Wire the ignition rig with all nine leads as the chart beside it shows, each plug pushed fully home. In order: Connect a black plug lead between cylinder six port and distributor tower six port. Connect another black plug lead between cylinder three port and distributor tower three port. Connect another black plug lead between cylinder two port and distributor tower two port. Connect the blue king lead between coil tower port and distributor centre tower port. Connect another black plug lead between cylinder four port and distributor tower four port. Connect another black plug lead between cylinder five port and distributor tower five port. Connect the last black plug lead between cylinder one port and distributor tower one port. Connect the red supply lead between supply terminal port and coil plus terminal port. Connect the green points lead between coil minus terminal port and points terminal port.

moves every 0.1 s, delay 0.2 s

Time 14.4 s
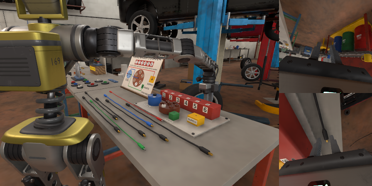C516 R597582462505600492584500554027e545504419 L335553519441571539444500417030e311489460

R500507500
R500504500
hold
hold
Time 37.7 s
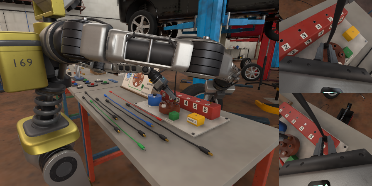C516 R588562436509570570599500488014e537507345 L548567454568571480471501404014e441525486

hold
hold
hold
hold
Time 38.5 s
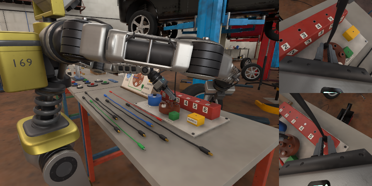C516 R588563436509570571599500487014e537507345 L548567454568570480471501404014e441525486

R500523499 L499524500
R500518499 L499521500
R500510499 L499511500
R500503500 L500503499
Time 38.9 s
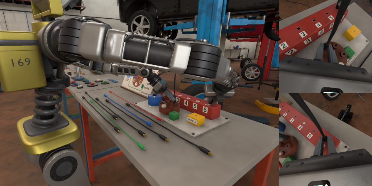C516 R588565436510568572599499487014e536509346 L547569454570568480471502404014e440527485

R500501500 L500501499
hold
hold
hold
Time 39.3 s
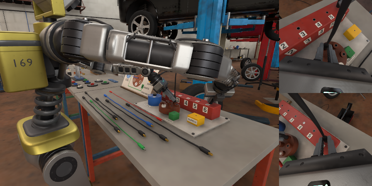C516 R588565436509570571599500487014e537508345 L548569454568571480471501404014e441526485

hold
hold
R500501500500500500510 L500501500499500501510
hold
R500499500 L500501500500500500500
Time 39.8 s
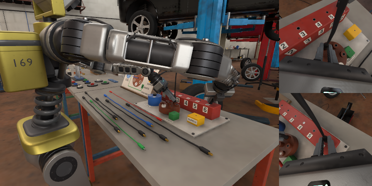C516 R588565436509570570599500487014e537508346 L548569454568571480471501404014e441526485

L500500500
R500499499 L498499501
R500498495 L495497502
R498495487498499500500 L488495504501501501500
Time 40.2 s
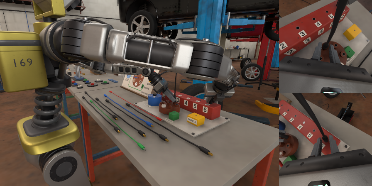C516 R588565436509570570599500487024e537508345 L548570454567571480471500404024e441526485

R495490473494498499500 L474490507503503505500
R490491462487495497500 L464490511507505510500
R484499458479492495500e497478479 L460496512513509517500
R481507458473490494500e498479487 L459504513516511523500
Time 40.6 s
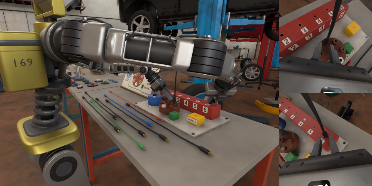C516 R587563430508573568599499489024e536505340 L542567456565574480469501405024e437525489

R480510457470489494500 L460506514518512525500
R479510457469489494503 L459507514519512525503e511475500
R479510456469489493500 L458506514519511525500
R479510456470489492500 L458506516519510525500
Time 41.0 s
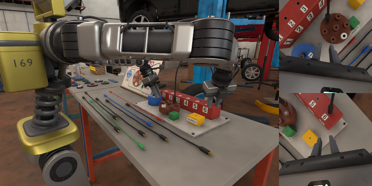C516 R579564412507592538599490505024e535497333 L524567462538592491454511412024e437516494

R478510456470489493500 L458506516518510525500
R478509457469490493500 L459506517518510525500
R478508457469490492500 L459506517519510526500
R479507459469489492500e503497509 L461504517519510526500e513492489
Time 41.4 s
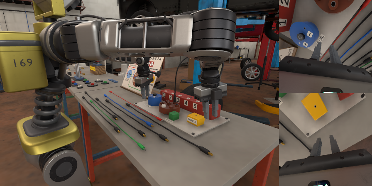C516 R569568393514599497596487526027e534495331 L507570469504599516436515425027e440509494

R480507461469489492500 L463503516519510526500e515485487
R483506466472490493500 L466503515518509524500e516483485
R486508472478492494500 L473505512515507520500e515488484
R490509481485494496500 L482506509510504514500e511494487
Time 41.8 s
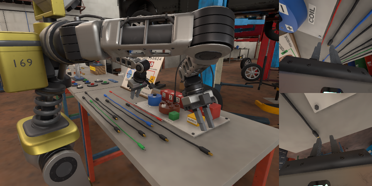C516 R560571376529586457589493545027e535494334 L490572477474586544421508439027e445504489

R495509491492497498500 L491506505505502507500e509498490
R498506497 L497505502502501503500e506497493
R499503499499500500500 Le501499498
hold
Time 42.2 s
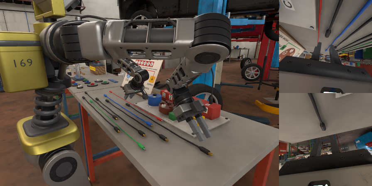C516 R555575367538572442584500554027e536497339 L481575481462571559416500446027e450501484

hold
hold
R501508500 L500508499
R502515499 L499515499500499499500
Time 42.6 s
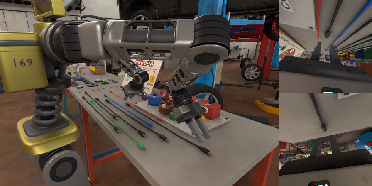C516 R555575367538571441584500554027e536497339 L481575481461570560416500446027e451501483

R501518499499500500500 L500519500
R501518500 L500519500
R500515500 L500516500
R500511500 L500511500
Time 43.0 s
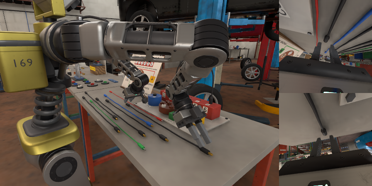C516 R555580366538571441584500554027e537499341 L481579481461570559416500445027e451504482

R500507501 L500507500
R500504500 L500504500
L500503500
hold
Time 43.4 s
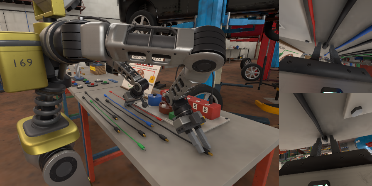C516 R556586367538570440584500554027e537502343 L481586481461570560416500445027e451508481

hold
R500503500500500500473 L500503500499500499473
hold
hold
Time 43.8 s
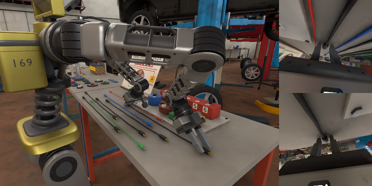C516 R555586367539570440584500554026e537502344 L481585481461570560416500445025e451508481

R501503500501500501500 L500503501500500500500
hold
hold
R501498500 L501499501499500499500
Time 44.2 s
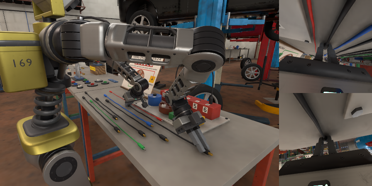C516 R555586367538570440584500554014e537502344 L481586480461571559416500445014e451508481

R502493502503501501500 L501493501498499497500
R506483509510503504500 L502484502494497492500
R510477516517504506500 L503478502489495487500e481475527
R514479525523506508500 L506480502485493482500e473475532
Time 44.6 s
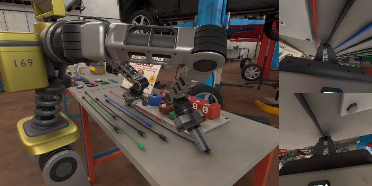C516 R556584367537573442585500553014e537501342 L481584481463573557417502444014e450507482

R517485531526507509500 L509486502482492480500
R518487537527507510500 L513490503482491479500
R517486542527507509500 L517490502483490478500
R514485547526507508500 L522487500484490478500
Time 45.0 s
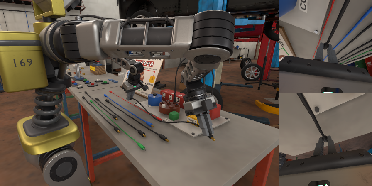C516 R562576377525590464589493545014e534496333 L484577481478590538423508436014e440498495

R510484552525507507500e502498508 L527485497485490479500
R505484557524506507500e504497513 L532485492487491480500
R502484561523505507500 L536486487488492481500
R499487562521505508500 L539487483488492482500
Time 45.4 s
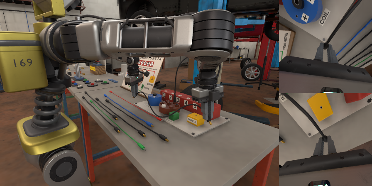C516 R569569400510599505595489530014e535495333 L495570481508599510439513422014e428498504

R498488563521505508500 L540488480488492482500e505507497
R496488564520505507500 L540488479488492483500
R494488564519505507500 L539488478488493483500
R493488564518505507500e502508531 L538489480488493483500
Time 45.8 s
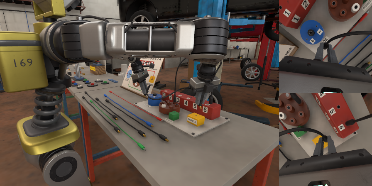C516 R569563427501594535598491519014e537496343 L511565473533594495453512413014e427501504

R492488564518505506500e501508533 L536490481489493483500
R491489562516505505500e498510532 L535491483489494484500
R491492557514505505500e496512532 L532494485490494486500
R493498545511504503500e496511528 L526499488493495489500
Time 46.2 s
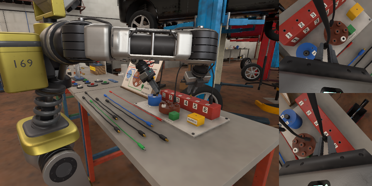C516 R566557455496581559599497510014e538500356 L528560464556581484465506407014e431506502

R495503531507503502500e496508520 L518504492496497493500
R498505517 L511504496498499496500
R499504508501500500500 L506504498
R499502503
